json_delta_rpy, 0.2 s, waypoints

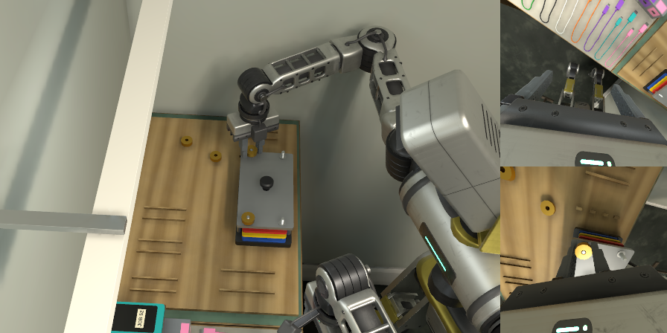R 277 -497 921, 0 0 -100, -100 -8 0, 28. L 347 75 1076, 0 0 -100, 0 -100 0, 110. Base. Camera 655 486 2103, -23 -60 -76, -95 31 4

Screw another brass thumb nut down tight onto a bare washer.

{"right": {"position": {"x": -0.1, "y": -0.1, "z": 0.2}, "rotation": {"roll": -0.5, "pitch": 0.1, "yaw": -27.5}, "grip": 0.00}, "left": {"position": {"x": 0.0, "y": -0.1, "z": 0.0}}}
